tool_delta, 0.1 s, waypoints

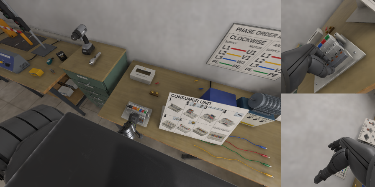R 501 22 155, -16 -8 98, 97 15 17, 81, tips 13 -10 103, 18 89 104, 3 89 105, -11 90 102, -24 88 86. L -34 732 235, -4 98 20, -34 18 -92, 3, tips 13 -27 104, 13 -47 106, 5 -38 55, -8 -35 48, -18 -34 44. Base. Head 22 58. Camera 1554, 0 85 53, 100 0 0

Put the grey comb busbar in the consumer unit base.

R500499500500500500500 L502500502500500499497t501494498i501507498m500500500r500500500l500500500 B500500500 E499500
